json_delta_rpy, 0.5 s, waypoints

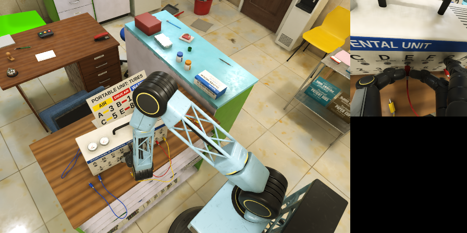R 669 117 119, 68 -29 -67, -30 -95 11, 6, tips 0 -18 158, 30 95 176, 0 11 160, -30 95 176. Base. Camera 147 449 1303, 36 -47 -80, -70 -71 9

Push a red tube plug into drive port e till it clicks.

{"arm": {"position": {"x": 7.2, "y": -1.1, "z": 0.6}, "rotation": {"roll": -0.3, "pitch": -0.1, "yaw": -1.0}, "grip": 0.00, "thumb": {"thumb_x": 0.0, "thumb_y": 15.0, "thumb_z": -9.0}, "index": {"index_x": 0.0, "index_y": -0.4, "index_z": 0.2}, "middle": {"middle_x": 0.0, "middle_y": -24.0, "middle_z": -16.2}, "ring": {"ring_x": 0.0, "ring_y": -0.8, "ring_z": 0.1}}}
